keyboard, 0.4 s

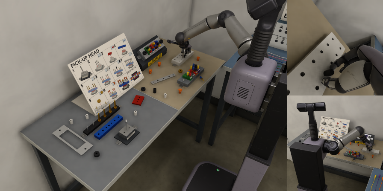R 274 944 1511, 0 100 0, 61 0 80, 9, tips 12 24 105, 13 55 105, 5 37 62, -8 34 55. Base. Camera 1833, 0 65 76, 100 0 0

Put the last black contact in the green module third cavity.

> x9 thumb 0 4 0 index 1 -5 0
